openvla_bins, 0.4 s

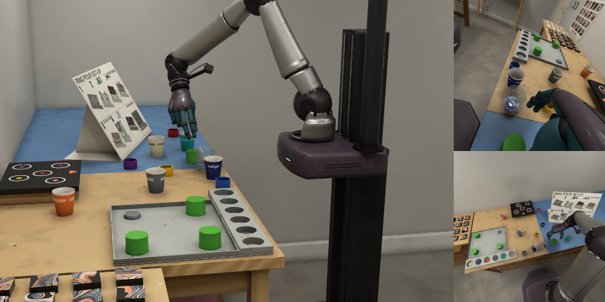R -106 -63 2021, 24 95 22, -7 25 -97, 81, tips 15 -1 124, 24 94 126, 6 95 125, -10 40 66, -21 39 59. Base. Camera 1399, 1 -97 -25

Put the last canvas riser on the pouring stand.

128 138 136 128 128 127 215 128 128 128 128 128 128 128 128 128 128 128 128 128 128 128 128 128 128
